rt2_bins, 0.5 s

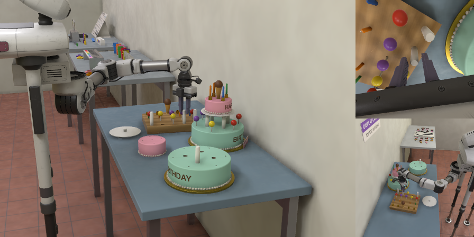R 770 175 99, -1 -1 -100, 56 -83 0, 28. Base. Camera 147 -1759 709, 28 91 -30, 96 -29 0

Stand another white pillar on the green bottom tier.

0 128 128 121 128 128 128 234 128 128 128
